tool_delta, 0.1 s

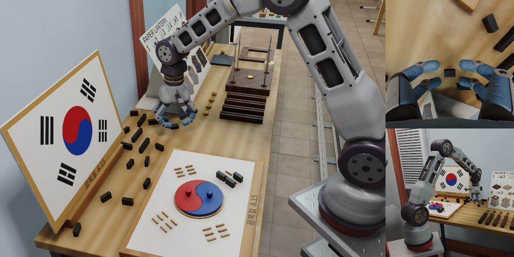R -54 637 956, 0 100 -1, -96 0 -29, 34, tips 18 -25 131, 18 25 131, -18 24 131, -18 -25 131. Base. Camera 666, 0 57 82, 100 0 0

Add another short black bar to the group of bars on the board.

R500500511500500500499t500501500i500500500m500500500r500500500 B500500500
